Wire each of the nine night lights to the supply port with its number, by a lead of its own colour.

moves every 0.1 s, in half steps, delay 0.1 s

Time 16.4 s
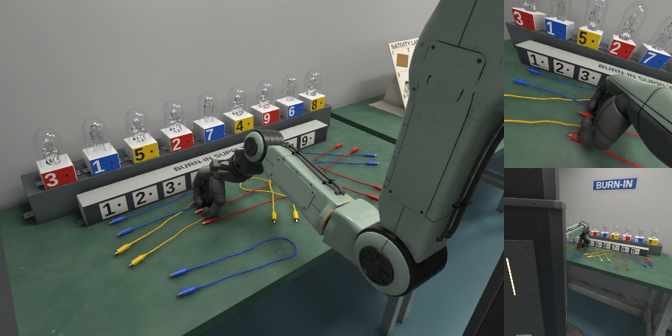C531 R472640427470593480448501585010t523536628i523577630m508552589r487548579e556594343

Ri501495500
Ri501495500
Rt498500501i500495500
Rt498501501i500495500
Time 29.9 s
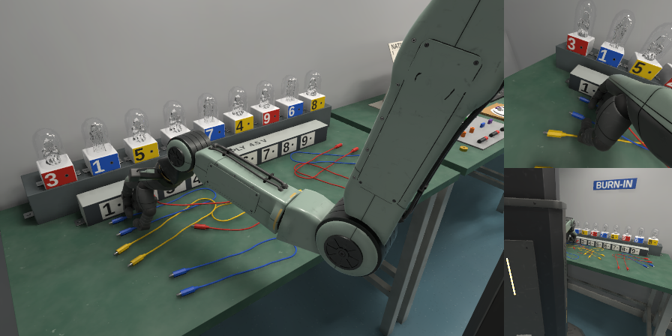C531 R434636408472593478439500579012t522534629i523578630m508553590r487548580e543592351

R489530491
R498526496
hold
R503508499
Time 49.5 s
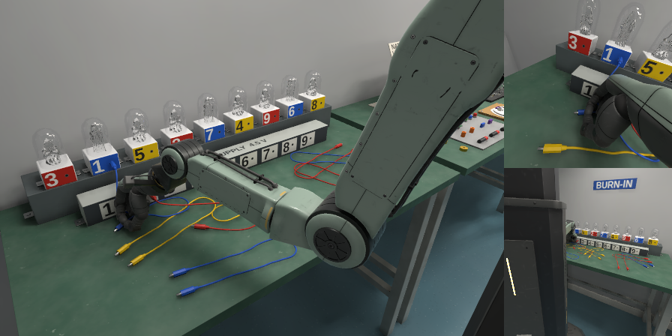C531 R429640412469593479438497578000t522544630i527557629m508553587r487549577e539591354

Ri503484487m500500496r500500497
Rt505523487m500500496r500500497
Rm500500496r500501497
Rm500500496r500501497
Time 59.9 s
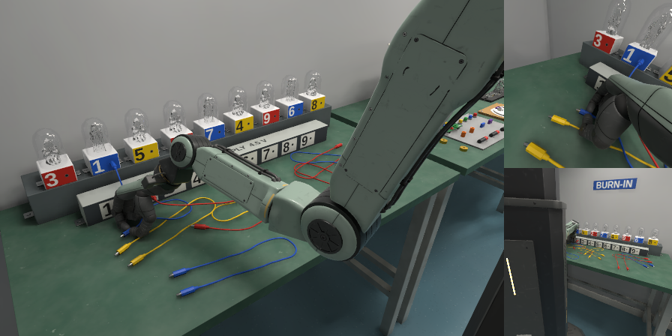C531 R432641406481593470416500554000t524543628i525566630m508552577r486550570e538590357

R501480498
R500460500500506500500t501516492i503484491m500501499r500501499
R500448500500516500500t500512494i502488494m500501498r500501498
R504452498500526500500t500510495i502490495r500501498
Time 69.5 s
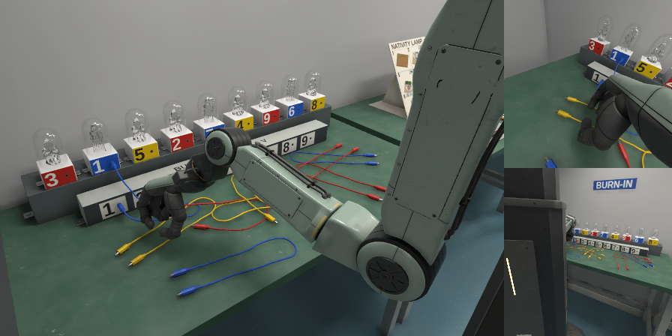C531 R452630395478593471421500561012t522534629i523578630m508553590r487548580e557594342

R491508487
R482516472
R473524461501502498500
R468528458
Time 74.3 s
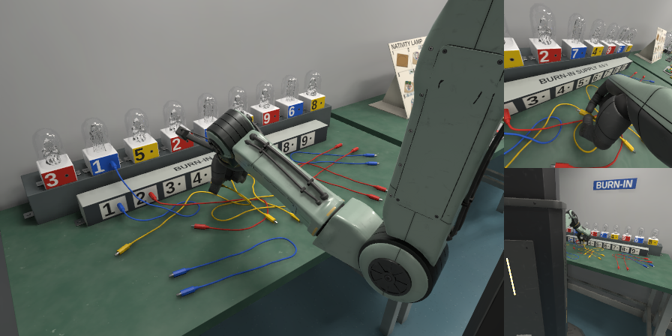C531 R486625434471595514546501589000t523542628i525565631m508555575r486552567e555594343

R556518572500558496500
R547522575499554497500
R532526575499546497500
R510526566499532497500
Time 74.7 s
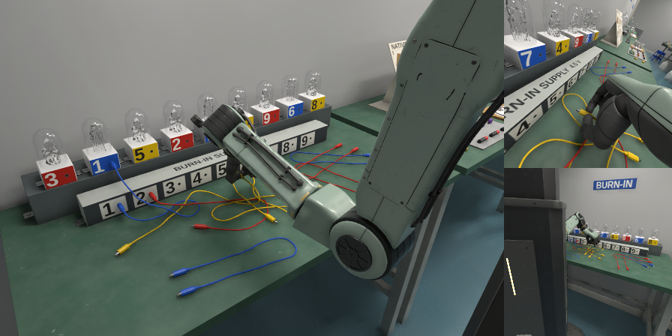C531 R496629449479595522575501567000t523542628i525565631m508555575r486552567e548593350

R489524557499516497500
R479522544499506497500
R479516532
R487508516
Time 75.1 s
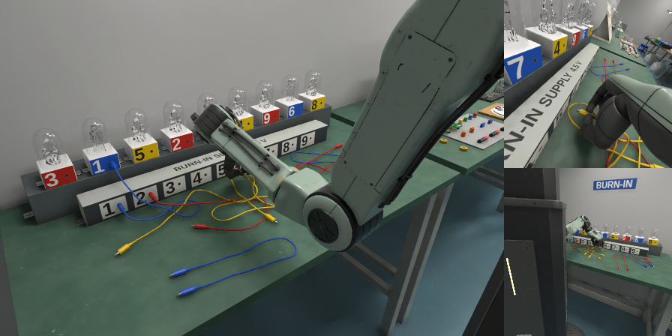C531 R494634460483596524582500558000t523542628i525565631m508555575r486552567e539590361

R495502504502500501500
Rt503517491i504484490
Rt502513493i503488492m500500499r500500499
R500500500t502509496i502492496
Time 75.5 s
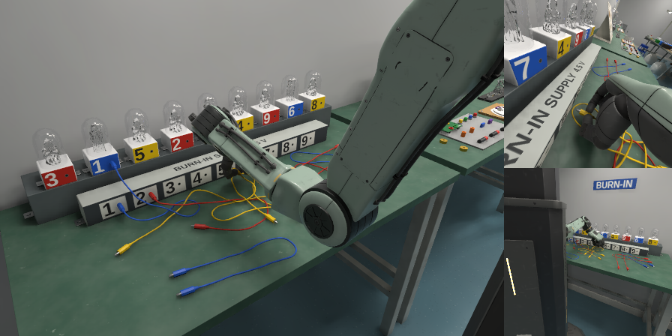C531 R493635462483595524582500557000t523542628i525565631m508555575r486552567e538589363

Rt501508496
hold
Ri501492495m500500501r500500501
R500500500
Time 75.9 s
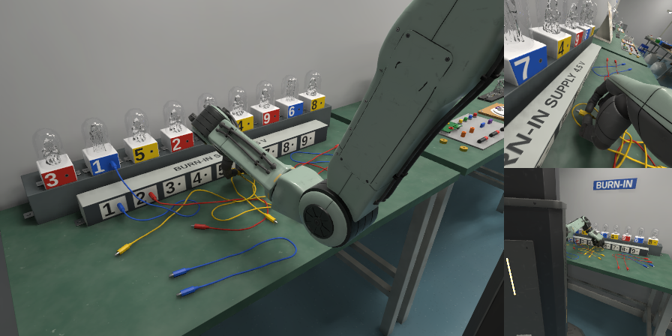C531 R493635462483595524582500558000t523542628i526565631m508555575r486552566e538589363

R496500507497500498500
R490498515493498496500
R489498517
R490500512498502499500
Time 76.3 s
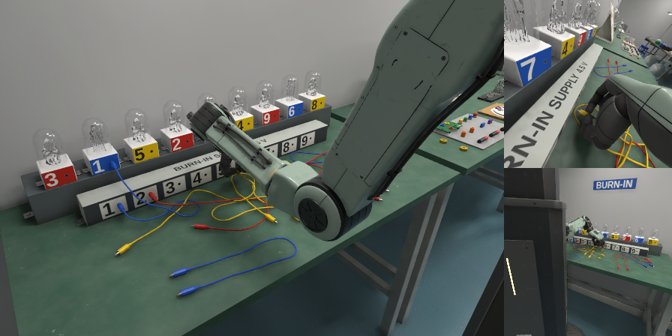C531 R492634464484596521581500558000t523542628i525565631m508555575r486552567e536588365

R492500509500504500500
R493498507500506500500
R493500507t502511495i502490494
Rt503513494i502488493
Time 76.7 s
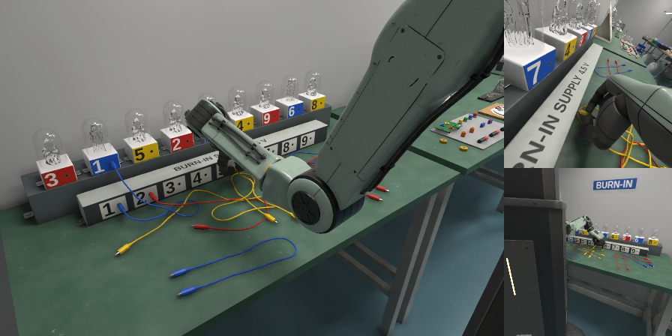C531 R491634465485597522583500555000t522542628i525565631m508555575r486552567e533587368

Rt503515493i503486492
Rt503517491i503485490
Rt504520489i504482488m500499500
Rt504523487i505479485
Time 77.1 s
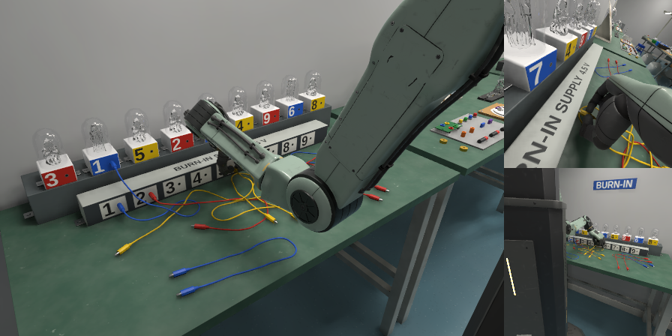C531 R491634465485597522583500555000t522542628i525565631m508555576r486552567e533586369

R498500503t504524487i504478485
R497500505i505478485
R494500510500502500500i505477484
R491500513498502499500
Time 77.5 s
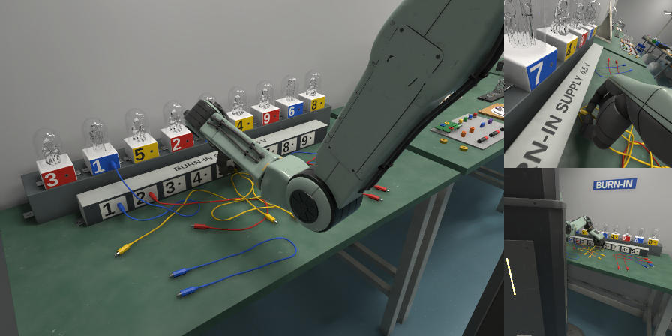C531 R490634466485597522583500555000t522543628i525566631m508554576r486552567e533586369

R491500513498502499500
R491500513498502499500
R487500516
R487498516500502500500
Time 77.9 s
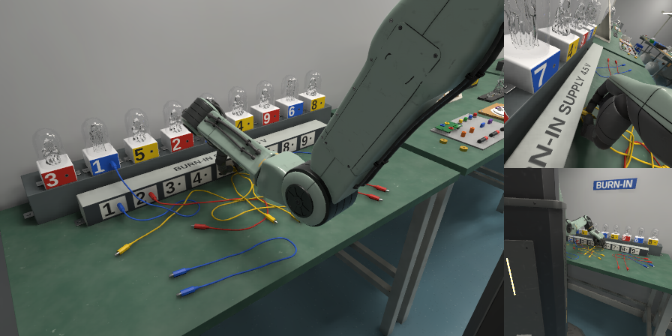C531 R490634467487597520584500554000t521543628i525566631m508554576r486552567e531585371

R487496513
hold
hold
R493498507
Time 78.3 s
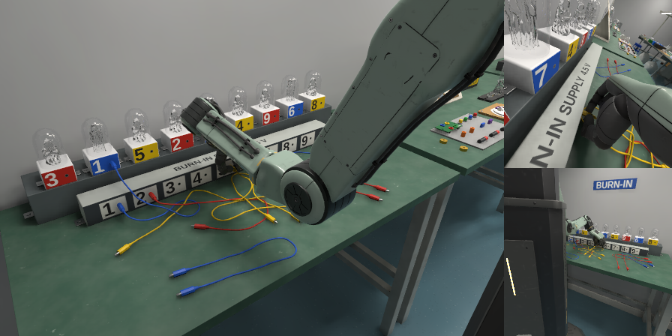C531 R490634467487597520585500553000t520543628i525566631m508554576r486552567e530585371

R498500503500500500500t504518490i504482488
R499500502t501506497i501493496
Rt499500500i499500500
Rt500499500i500501500
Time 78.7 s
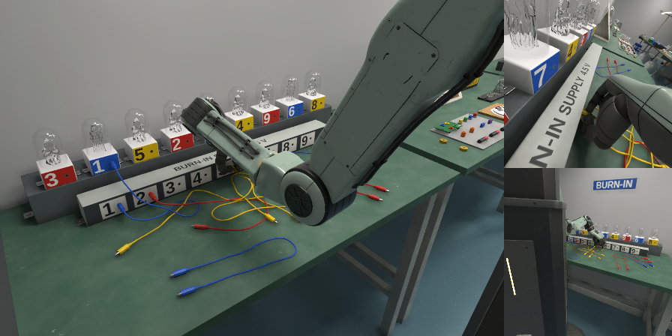C531 R490634467487597521585500553000t520543628i525566632m508554576r486552567e531585371

Rt500499500
Rt500499500i500501500
Rt501497500i500502500
Rt501493500i499508499m500499504r500498503
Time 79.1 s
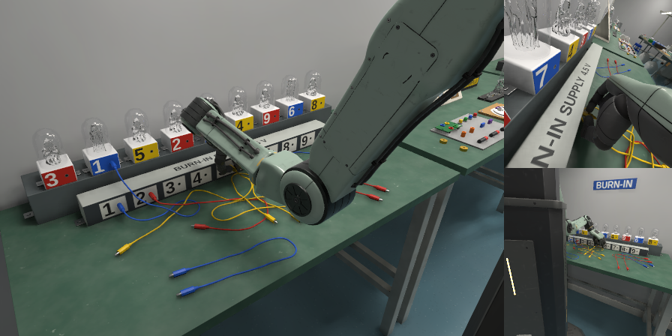C531 R489634467487597521585500553001t520541628i524568632m508554576r486552567e530585371

Rt502490500i499513498m500499507r500497507
Rt501494500i499509499m500501508r500497508
Rt501499500i500503500m499500507r500499507
Rt501502500i500499500m499499506r500500505
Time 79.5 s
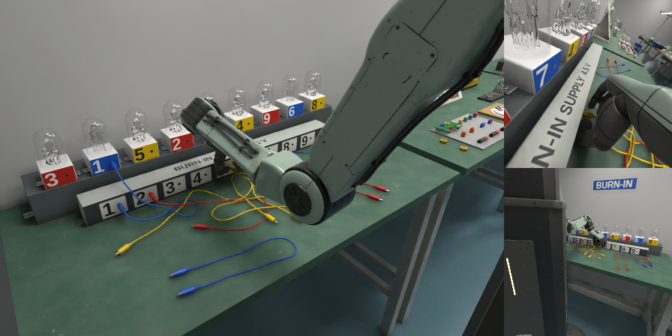C531 R489634467487597520585500553015t522532628i523580630m508553583r487549575e530585371

Rm500499505
Rr500500502
R501498498
R506490494
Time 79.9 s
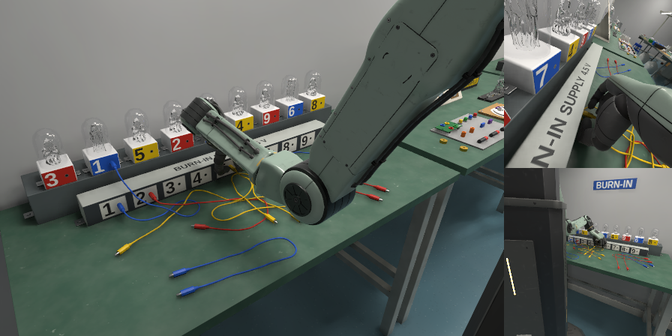C531 R489634467487597520585500553012t522534628i523579630m508552589r487549579e531585371

R511480486
R518478476
R522478469
R520482472
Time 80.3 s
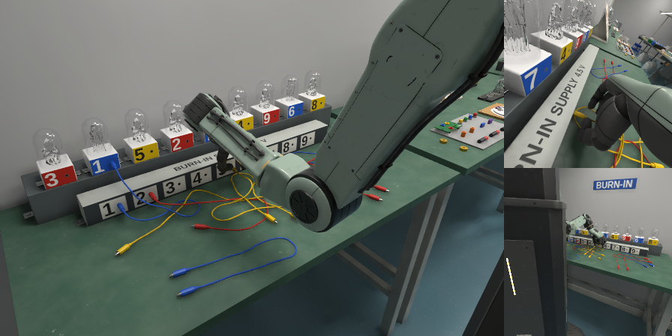C531 R493630462487597521585500553012t522534628i523579630m508552589r487549579e534587367

R516488479
R508496488
R502500497
R500500500
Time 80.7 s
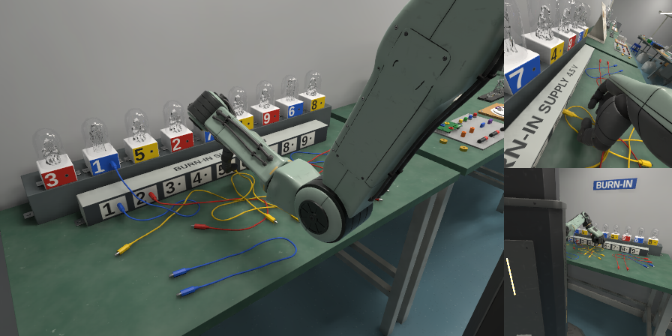C531 R495628459487597521585500553012t522534628i523579630m508552589r487549579e536588365

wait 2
R503500499 B501500500
R506500499 B502500500
R508500495 B504500500
R510500495 B506500500
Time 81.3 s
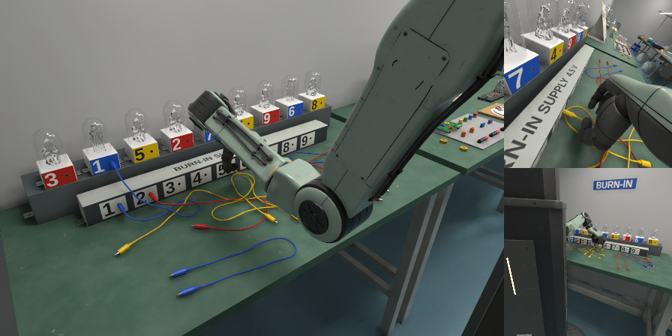C531 R495628459487597520585500553012t522534628i523579630m508552589r487549579e536589365

R513500494 B508500500
R517500492 B510500500
R520500491 B511500500
R522500492 B512500500
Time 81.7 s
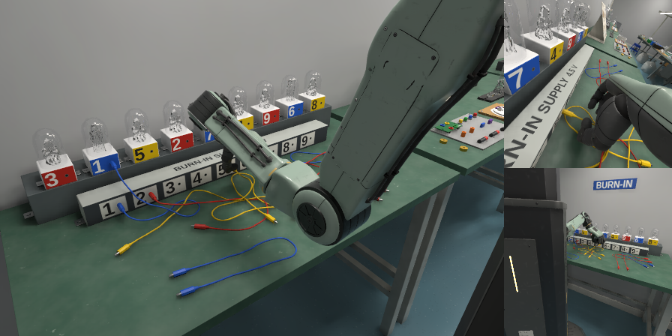C531 R495628459487597520585500553012t522534628i523579630m508552589r487549579e535589364

R525502490 B513500500
R526500488 B514500500
R526500488 B514500500
R526500488 B515500500
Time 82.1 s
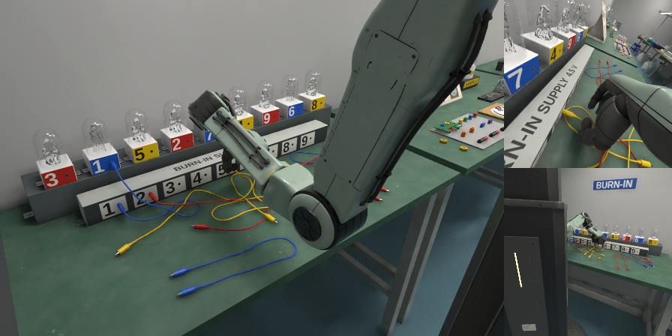C531 R496628459487597520585500553012t522534628i523579630m508552589r487549579e534591363

R529500488 B516500500
R529502488 B516500500
R528500490 B516500500
R529500488 B515500500
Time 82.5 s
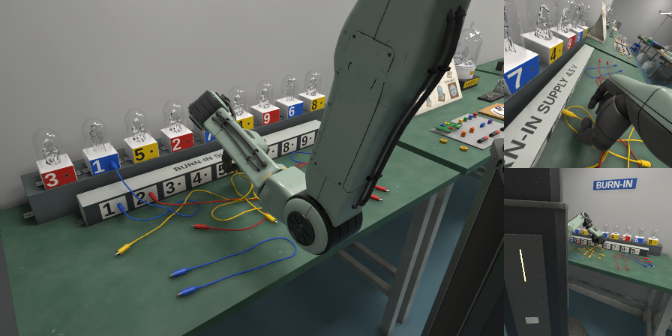C531 R495628459487597520585500553012t522534628i523579630m508552589r487549579e531592361

R529500488 B515500500
R528500487 B515500500
R524500489 B514500500
R523500491 B513500500
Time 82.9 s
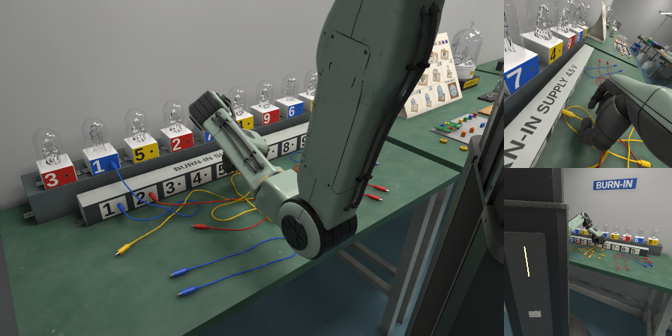C531 R496628459487597521585500553012t522534628i523579630m508552589r487549579e529593360

R523500491 B512500500
R522500492 B511500500
R517500492 B509500500
R513500494 B508500500
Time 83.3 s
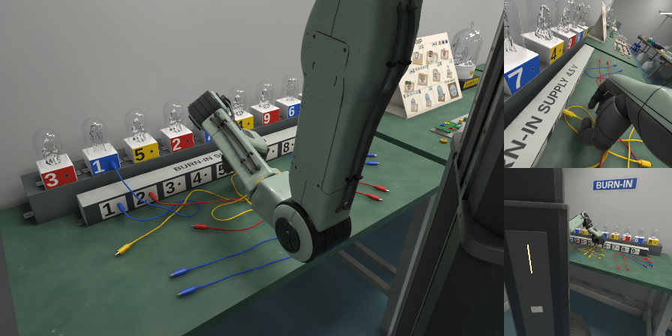C531 R496628459487597520585500553012t522534628i523579630m508552589r487549579e526594358

R512500496 B506500500
R509500497 B504500500
B503500500
hold
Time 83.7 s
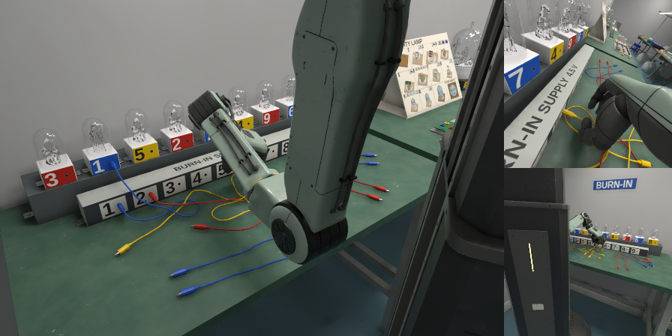C531 R495628459487597520585500553012t522534628i523579630m508552589r487549579e526594358

hold
hold
R515488507
R530474517500504500500
